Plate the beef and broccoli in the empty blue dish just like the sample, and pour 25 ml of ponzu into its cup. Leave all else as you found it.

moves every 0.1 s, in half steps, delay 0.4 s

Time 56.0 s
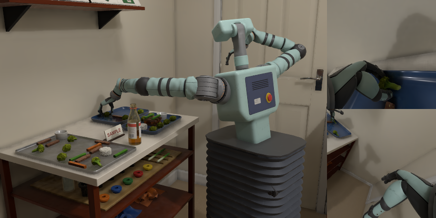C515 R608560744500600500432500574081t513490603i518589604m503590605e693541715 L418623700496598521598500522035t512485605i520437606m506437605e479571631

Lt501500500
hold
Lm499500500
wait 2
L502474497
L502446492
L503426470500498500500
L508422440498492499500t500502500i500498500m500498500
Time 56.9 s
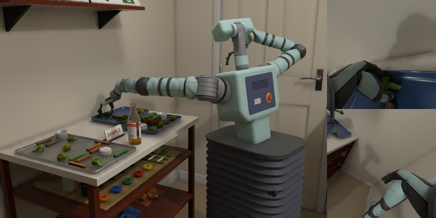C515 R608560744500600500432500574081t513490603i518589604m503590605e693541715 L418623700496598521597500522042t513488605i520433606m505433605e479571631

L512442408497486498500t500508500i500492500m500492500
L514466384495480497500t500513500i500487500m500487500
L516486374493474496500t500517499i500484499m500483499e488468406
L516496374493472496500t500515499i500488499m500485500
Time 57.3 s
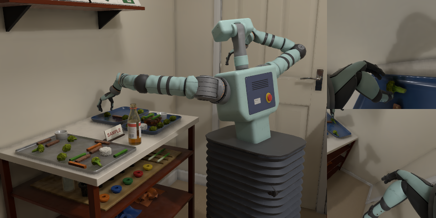C515 R608560745500600500432500574081t513490603i518589604m503590605e693541715 L418613698495598520597500523042t513488605i520433606m505433605e477566626

L516498374493472496500i500492499
L516498374493472496500t500505499i500496499
L517498372494472494500
L517498372492472493500
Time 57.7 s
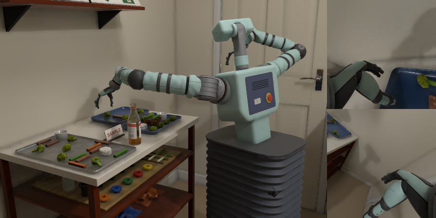C515 R608560744500600500432500574081t513490603i518589604m503590605e693541715 L421605674493598517593500537068t513500605i520420606m505420606e473558606

L516498374492472493500
L516500374494472494500
L514500373494472494500
L514498373495470493500
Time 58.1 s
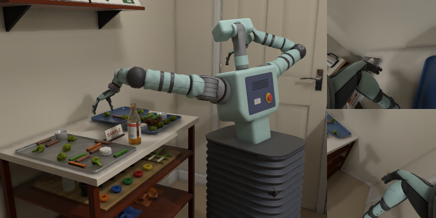C515 R608560744500600500432500574081t513490603i518589604m503590605e693541715 L424605647492599512583500555080t513510603i520412605m505411606e475553585

L516498374495470493500
L516498374494472494500
L517498372494474494500
L516498376497474494500
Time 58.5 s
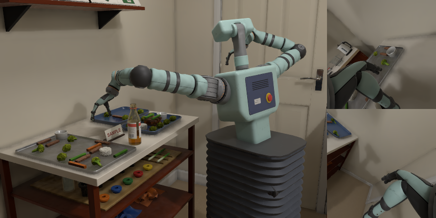C515 R608560744500600500432500574081t513490603i518589604m503590605e693541715 L427605619494600506570500572080t513511603i520411604m505411606e481550568

L515502387497480496500
L512508404497488496500
L509516434498492499500
L506522464498496499500
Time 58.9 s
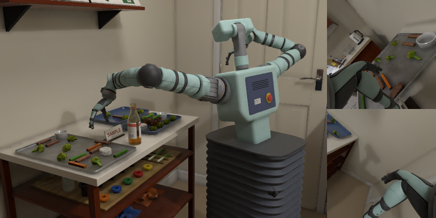C515 R608560744500600500432500574081t513490603i518589604m503590605e693541715 L430605591498600502553500585080t513511603i520411604m505411606e491547553

L502514485
hold
L502498501
hold
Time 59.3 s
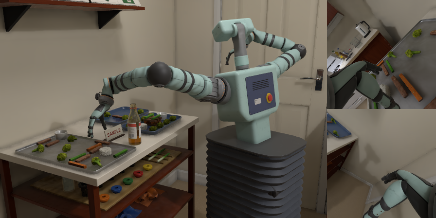C515 R608560744500600500432500574081t513490603i518589604m503590605e693541715 L432608570500600501543499590080t513511603i520411604m505411606e499545545

hold
hold
hold
L503496502
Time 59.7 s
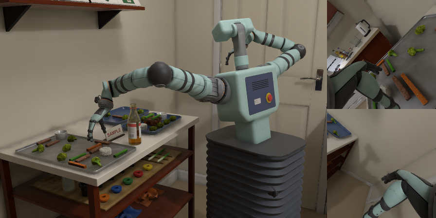C515 R608560744500600500432500574081t513490603i518589604m503590605e693541715 L432610568500600500543500590080t513511603i520411604m505411606e499545545

hold
hold
hold
hold
hold
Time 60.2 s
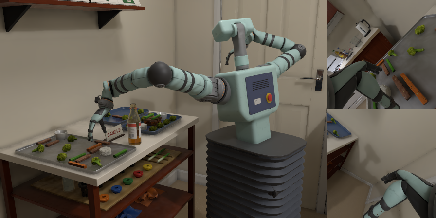C515 R608560744500600500432500574081t513490603i518589604m503590605e693541715 L432610568500600500543500590080t513511603i520411604m505411606e499545545

hold
L494514503
L487534507
L488550505
L491558504
L496548503
L501530498
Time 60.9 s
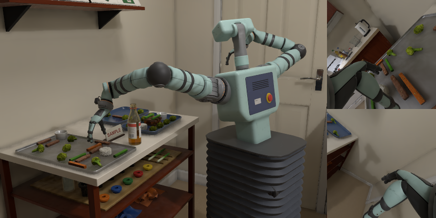C515 R608560744500600500432500574081t513490603i518589604m503590605e693541715 L431612569500600500543500590080t513511603i520411604m505411606e498545546

L504514497
L503502499
L503498499502500501500
Lt500498501i500503501m500503500
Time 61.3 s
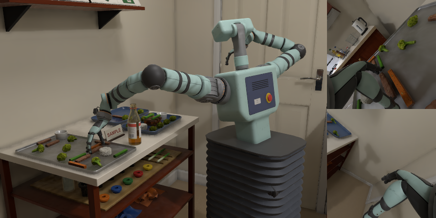C515 R608560744500600500432500574081t513490603i518589604m503590605e693541715 L429624570501600500543500590080t513511603i520411604m505411606e493548550

Lt500492501i500508501m500508500
Lt500489501i500512501m500512500
Lt500488501i500511500m500512500
Lt500498501i500498500m500499500
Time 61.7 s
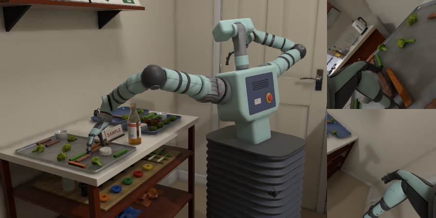C515 R608560744500600500432500574081t513490603i518589604m503590605e693541715 L429625570500600500543500590080t513510603i520411604m505410605e493548550

Lt500499501i499499501m500497501
Li499501501
Lt500497501i500504500m500503500
hold
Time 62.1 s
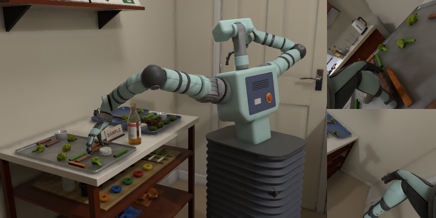C515 R608560744500600500432500574081t513490603i518589604m503590605e693541715 L429625570500600500543500590072t513504605i521420605m505419605e493548550

hold
hold
L502474501m500501500
L502446505i499502500
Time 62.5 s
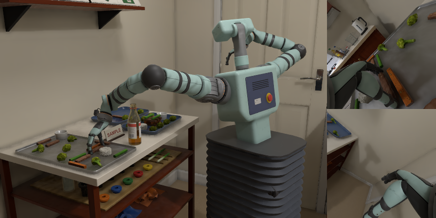C515 R608560744500600500432500574081t513490603i518589604m503590605e693541715 L429625570500600500543500590073t513504605i520420606m505418605e493548550

L503424527500506500500
L506414556500516500500
L509430587500530500500
L508454612500542500500
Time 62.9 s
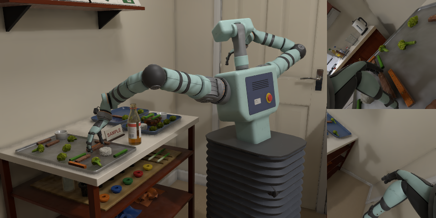C515 R608560744500600500432500574081t513490603i518589604m503590605e693541715 L429622570500600500543500590072t513504605i520420605m505419605e493547550

L509474624500548500500
L509486627500550500500
L509492627500550500500
L510496625502552501500e464506553
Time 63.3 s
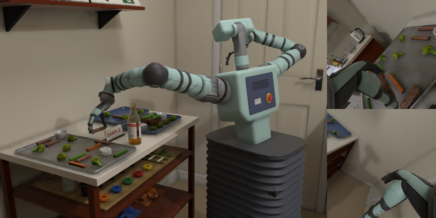C515 R608560744500600500432500574081t513490603i518589604m503590605e693541715 L430606585500600500558500582072t513504605i520420605m505419605e494546549

L510498625502552501500e465502558
L509496627502550501500e466504566
L509498624503550499500
L508498626502552501500
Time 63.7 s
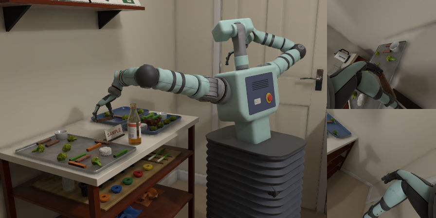C515 R608560744500600500432500574081t513490603i518589604m503590605e693541715 L432604614500600500584500554072t513504605i520420605m505419605e486548558

L509498627502552501500
L510498625502552501500
L509496624502552501500
L509496624503550499500
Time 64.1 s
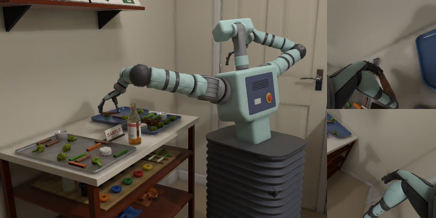C515 R608560744500600500432500574081t513490603i518589604m503590605e693541715 L434604642500600500598500518072t513504605i520420605m505419605e479549572

L508500626502548501500
L507506623502546501500
L507520607502536501500
L507534586503522502500
